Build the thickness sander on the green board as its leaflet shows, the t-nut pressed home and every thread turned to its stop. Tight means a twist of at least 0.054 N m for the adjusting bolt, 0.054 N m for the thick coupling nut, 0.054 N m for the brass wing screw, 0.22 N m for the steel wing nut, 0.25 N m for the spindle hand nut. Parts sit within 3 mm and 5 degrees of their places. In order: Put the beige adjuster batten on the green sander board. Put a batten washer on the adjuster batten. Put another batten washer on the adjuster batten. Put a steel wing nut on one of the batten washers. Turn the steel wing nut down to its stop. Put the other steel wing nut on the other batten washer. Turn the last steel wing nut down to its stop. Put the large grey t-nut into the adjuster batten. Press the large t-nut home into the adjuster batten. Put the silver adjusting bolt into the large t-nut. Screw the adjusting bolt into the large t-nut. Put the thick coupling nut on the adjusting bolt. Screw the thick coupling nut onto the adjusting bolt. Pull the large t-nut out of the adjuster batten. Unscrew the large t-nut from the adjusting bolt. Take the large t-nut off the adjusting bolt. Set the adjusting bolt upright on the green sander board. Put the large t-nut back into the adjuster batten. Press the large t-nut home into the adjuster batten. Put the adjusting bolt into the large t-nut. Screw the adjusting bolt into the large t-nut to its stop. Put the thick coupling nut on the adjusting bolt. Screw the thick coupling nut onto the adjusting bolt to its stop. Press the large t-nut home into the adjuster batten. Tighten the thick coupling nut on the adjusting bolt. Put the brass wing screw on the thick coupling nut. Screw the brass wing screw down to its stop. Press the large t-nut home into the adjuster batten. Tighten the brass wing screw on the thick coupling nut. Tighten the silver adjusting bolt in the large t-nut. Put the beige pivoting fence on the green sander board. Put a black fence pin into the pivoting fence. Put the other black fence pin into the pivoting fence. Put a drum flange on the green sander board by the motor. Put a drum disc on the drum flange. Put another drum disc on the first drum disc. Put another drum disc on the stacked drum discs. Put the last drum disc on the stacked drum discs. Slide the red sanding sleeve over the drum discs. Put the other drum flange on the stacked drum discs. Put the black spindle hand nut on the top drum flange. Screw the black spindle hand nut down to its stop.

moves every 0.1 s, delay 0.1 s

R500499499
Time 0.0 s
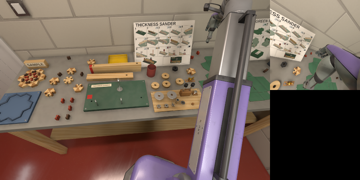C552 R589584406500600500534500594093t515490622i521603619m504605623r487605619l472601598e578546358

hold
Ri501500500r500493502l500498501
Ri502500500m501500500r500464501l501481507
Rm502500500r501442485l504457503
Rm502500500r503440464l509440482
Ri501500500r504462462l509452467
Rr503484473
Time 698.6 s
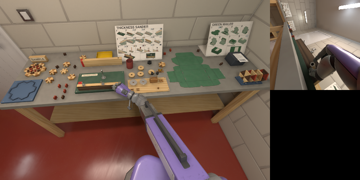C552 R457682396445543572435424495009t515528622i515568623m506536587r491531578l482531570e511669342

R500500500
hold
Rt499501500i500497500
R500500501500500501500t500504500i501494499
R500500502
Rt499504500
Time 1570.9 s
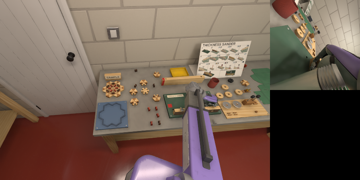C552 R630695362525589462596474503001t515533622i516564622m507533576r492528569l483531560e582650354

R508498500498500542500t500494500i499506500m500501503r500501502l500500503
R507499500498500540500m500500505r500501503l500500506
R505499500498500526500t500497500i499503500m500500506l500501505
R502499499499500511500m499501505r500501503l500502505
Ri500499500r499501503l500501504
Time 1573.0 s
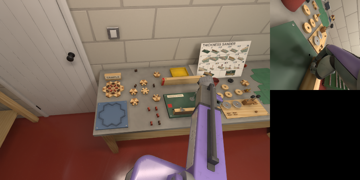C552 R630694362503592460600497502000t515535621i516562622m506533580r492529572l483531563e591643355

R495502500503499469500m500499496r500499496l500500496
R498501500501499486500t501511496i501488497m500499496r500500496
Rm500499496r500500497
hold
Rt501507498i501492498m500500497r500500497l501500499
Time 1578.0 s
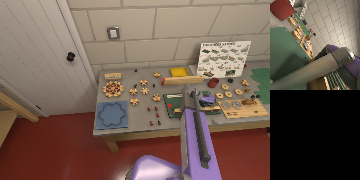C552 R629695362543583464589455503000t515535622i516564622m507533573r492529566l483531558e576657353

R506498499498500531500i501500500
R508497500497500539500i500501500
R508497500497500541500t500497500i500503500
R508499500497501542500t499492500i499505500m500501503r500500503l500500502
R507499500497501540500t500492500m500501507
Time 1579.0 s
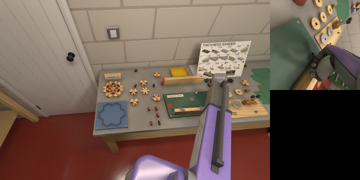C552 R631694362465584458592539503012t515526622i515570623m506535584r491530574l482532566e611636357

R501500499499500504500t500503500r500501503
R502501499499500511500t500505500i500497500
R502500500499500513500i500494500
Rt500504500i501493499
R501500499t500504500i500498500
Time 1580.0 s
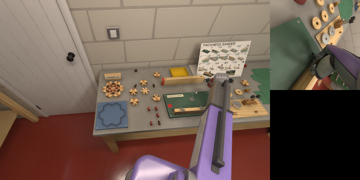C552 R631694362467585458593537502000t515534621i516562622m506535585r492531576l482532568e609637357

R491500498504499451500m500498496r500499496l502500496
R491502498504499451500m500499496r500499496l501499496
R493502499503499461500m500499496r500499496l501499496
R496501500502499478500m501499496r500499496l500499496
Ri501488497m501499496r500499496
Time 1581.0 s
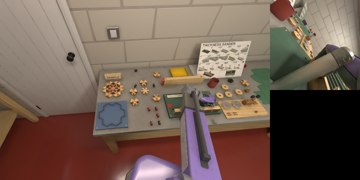C552 R629695362543583464589455503000t515535621i516563622m507532573r492528566l483531557e576657353

R503498499499500516500m500500502
R506498499497501531500t500499500l500500501
R507498500497501540500t500499500i500501500
R508498500497500542500t500497500i500503500
R508498500497500542500t500492500i500507500m500501503r500501503l500500502
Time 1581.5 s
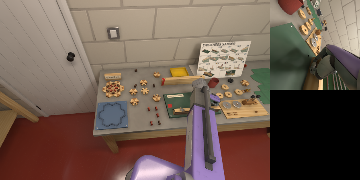C552 R630695362506592461600495503001t515533621i516565622m507532575r492528568l483530559e587645354

R507499500498500539500t500491500i499509500m500502505l500501505
R505499500499500525500t500493501m499502505r499502507l500501507
R502499499499500511500i499503501r499501504l500500505
Ri500499501m499501503r499501503l500500502
Rm500501503r500501503l500501502
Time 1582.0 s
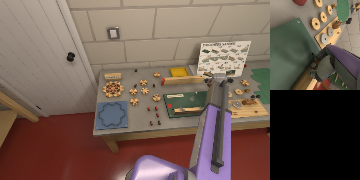C552 R631694362466584458592539503016t515523622i515575623m506534581r492529574l483531565e610636357

Ri500497500m500501503l500501502
Rm500501503r500501502l500501502
Rm500501503r500501501l500501504
Ri500499499m500501503r500501501
Rm500501502
hold
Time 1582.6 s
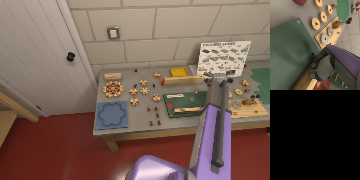C552 R631694362466584458592539503015t515523622i515571623m506536586r492531578l482532570e611636357

Ri500501500
Rl500500501
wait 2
R501500499500501508500t501504500
R503500499500501514500t501507500i500496500
R503500499500501512500t500505500i500493500
R501500499500500505500t500505500i500492500
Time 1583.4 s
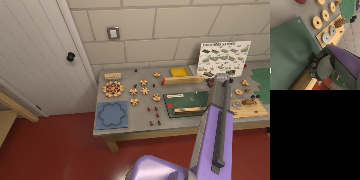C552 R631694362458580458588547502012t515527622i515571623m506536587r492531578l482532570e615636358

Rt500504500i500498500
Rt500504500i501497500
R500501499500500500500t500502499i500498500
R499501499501500497500t500507497i501491498m500499497r500500498l501500498
R497500499502500482500t501511496i502487497m500498496r500499496l501499496
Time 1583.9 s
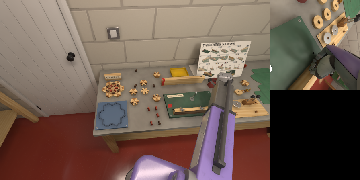C552 R631694362455579458586550502002t515533622i516565623m506536587r492531578l482532570e617636358

R494499499503500466500t501512496i502487497m500498496r500499496l502499496
R491498498503500455500m500498496r500499496l502499496
R490500498503500451500m500498496r500499496l502500496
R491501499504500451500m500499496r500499496l501499496
R492502499504499454500m500499496r500499496l501499496
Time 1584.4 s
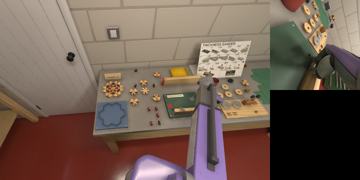C552 R630694362504592461600497502000t515535621i516562622m506533581r492530573l484531564e591643355

R494502499503499469500m500499496r500499496l500499497
R497501500501499486500t502511496m501499496r500499496
Ri502487497m501499496r500499496l500501498
hold
Rt502506498i501492498m500500497r499500497l500501499
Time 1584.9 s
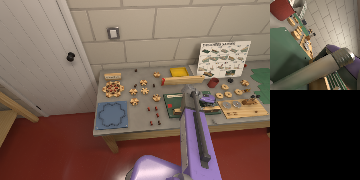C552 R629695362543583464589454502000t515535621i516562622m507532575r492528568l483530559e576657353

Rt501503499i501496499m500500499r500500499
Rt500501500i500499500m500500501r500500501l500499501
R502499499499500509500t500499500i500500501m500500502
R505498499498500524500
R507497499498500536500t500499500i500499500
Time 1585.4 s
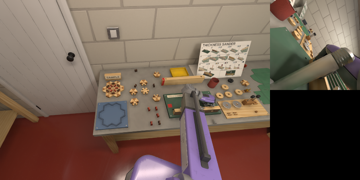C552 R629695362540584464591458502000t515535621i516565623m507532574r492528567l483530558e577655353

R507497500498500541500t500499500i500501500
R507498500497500542500t500495500i499505501m500500501r500500501l500500501
R508500500497500542500t500493500i499506500m500500504r499502505l500501505
R506500500498500534500t500493500m499500506
R503499500499500518500t500497500i500502500m499503508r500501504l500502508
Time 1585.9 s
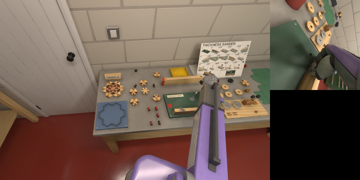C552 R630695362480589459597523503005t515529621i515568623m507532576r492528569l483530560e603638356

Rr500501503
Rt500500501i500499500m500503505r500501503l500501505
Rr499501503
R501500499500500501500t500501501i500499500m500502503r499501503l500501504
R502500499499501508500t500504500i500496500
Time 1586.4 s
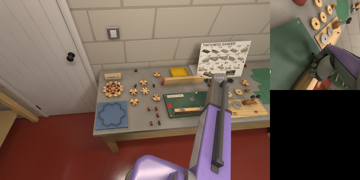C552 R631694362466584459592539503011t515526622i515569623m507535585r492530576l482531568e610636357

R503500499499501514500t500506500i501493499l500501502
R502500499499500511500
R501500499t500501499i500499500
Rt501504498i501496499m500499498r500501499l501500500
R499501499501500498500t501508497i501491498m500498496r500499497l501499497
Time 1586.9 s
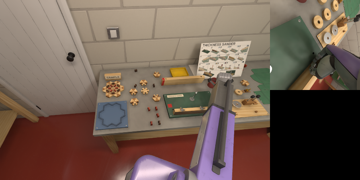C552 R631694362455579458586550502004t515532622i516565623m506537587r491530578l482532570e617636359

R497500499502500482500t501511496i502487497m500498496r500499496l502499496
R494499498503500465500m500498496r500499496l502499496
R491498498503500454500t501510497i501491498m500498496r500499496l502500496
R490500498504500451500m500498496r500499496l501499496
R491501499504499450500t501509497m500499496r500499496l501499496
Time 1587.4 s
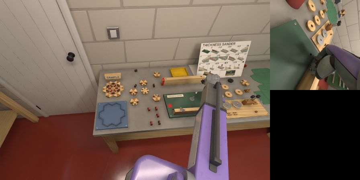C552 R631694362488591460599514502000t515534620i516562622m506534581r492529574l483531565e599639356

R492502499504499453500m500499496r500499496l500499496
R494502500502499469500i502490498m500499496r500499496
R497501499501499487500t501509497i502489497m500499496r500499496
R500500499t501510497i502486497m500499496r500500496l501501499
Rm500500496l501501499
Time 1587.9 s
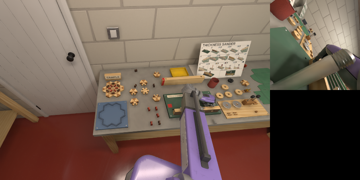C552 R629695362543583464589455502000t515535620i516563622m507532575r492528568l483530559e576657353

Rt501506499i501490498l500501499
Rt501503499i501496499m500500499r500500499
Rt500501499i500501500m500500502r500500501l500499501
R501500499500500509500t500500499
R504499500498500524500i500501500
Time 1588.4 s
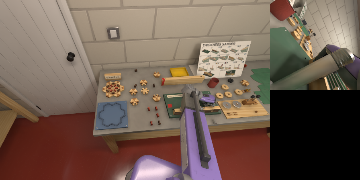C552 R629695362543583464589455502000t515534621i516563622m507532572r492528567l483531557e576656353

R507498500497500536500t500499500
R507497500497500541500t500498500i500501500
R507498500498500542500t500494500i500505500m500500501l500500501
R508499500498500541500t500492501i500506500m500500505r500501505l500501505
R506499500498500533500m500500506r500502505
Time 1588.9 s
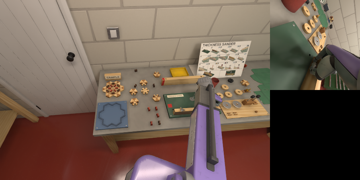C552 R630695362492591460599510503002t515532620i516566623m507532574r492528568l483530558e596640355

R504499500499500519500i499502500m500503508r500501504l499502508
Rm500503506r500501503
R500499498m500503505r500501503l500501503
Rr499501503l500501502
R500499499m499501503l500501502
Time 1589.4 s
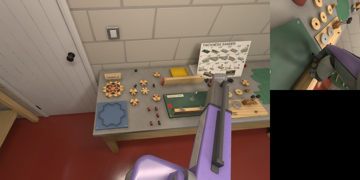C552 R631695362465584459592539503012t515525621i515571623m507535584r492530575l482532567e611636357

Rr500501502l500501502
R501500499499500504500t500502500i500499500m500501502r500501501l500500503
R502501499499500511500t500504501i500496500
R502500499499500513500i501492500l500500502
Rt500504500i500497500
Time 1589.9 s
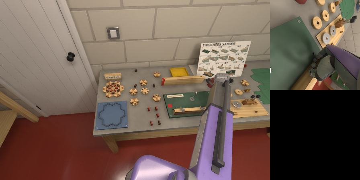C552 R631695362458580458588547502010t515527622i515568623m506536587r492531577l482532570e614636358

R501501499t499505500i500496500
Rt500502499i500499500
Rt500506498i501493499m500499498r500500499l501500499
Rt501510497i502489498m500498496r500499497l501499496
R498500499501500491500t501511496i502487497m500498496r500499496l502499496
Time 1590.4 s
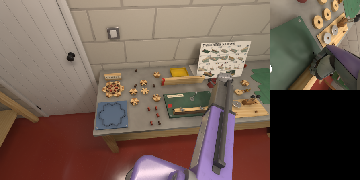C552 R631694362455579458587550502001t515534621i516563622m507536586r492530576l482532569e617636358

R495499499502500473500t501512496i502486496m500498496r500499496l502500496
R492499498503500459500t502513496m500498496r500499496l502500496
R491499499504500453500i502488497m500498496r500499496l501500496
R491501499504500451500m500499496r500499496l501499496
R491502499504499450500m500499496r500499496l500499496
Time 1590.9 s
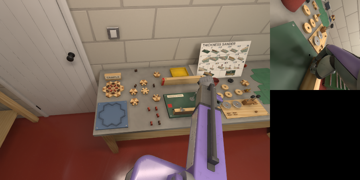C552 R630694362503592461600497502000t515535621i516562622m507533580r492528571l484531562e595641355

R493502499503499461500m500499496r500499496l500500497
R496502500502499478500t501510497i501489497m500499496
R499501500t501508498i501490498m500499496r500500497l500501498
Rt501506498i501491498m500500497
Rt502510497i502488497r500501498
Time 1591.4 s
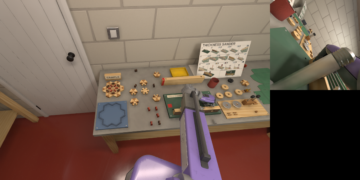C552 R629695362543583464589454502000t515535621i516563622m507531573r492527566l483531557e576657353

Rt501507497i501491498
Rt500502499i500497499r500500501
R500500499500500503500t500499500i500501500m500500501
R503499499499500517500
R506498500498500531500t500499500
R508497500497500540500t500498500i500499500
R508497500497500542500t500496500i499502500
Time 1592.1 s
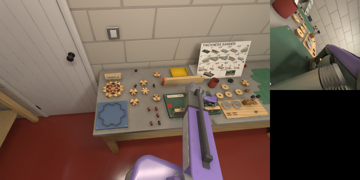C552 R630695362525589463596474502000t515534621i516565622m507532573r492528566l483531557e582650353

R508498500497500542500t500493500i499505500m500501503r500501503l500500505
R507499500498500539500t500493500i499506500m500502506r499502507l500500509
R504499500499500526500t500496500i500503500r499502507l499500507
Rm500500506r499501503l500499506
R500499499i500499500m500501506r500501503l500500505
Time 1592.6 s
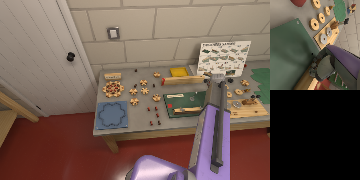C552 R631695362467585459593537503010t515526621i515570623m507533578r492529573l483531564e609637357

Rr500501503
Rr500501503
Rm499501502r500501502l500501502
Rm499501502
Rm500501502l500501502
Rm500502502
hold
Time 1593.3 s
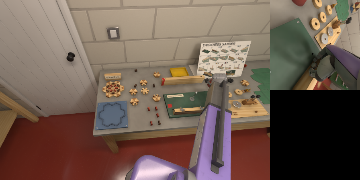C552 R631694362466585459592539503011t515526621i515569623m506536587r492531578l482532570e610636357

Rl500501501
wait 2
R501500499499500508500t500502500
R503501498498500515500t500504501i500496500
R503500499499500513500i501493500
Rt500504500i500497500
R500501499500500501500t500505500i500497500
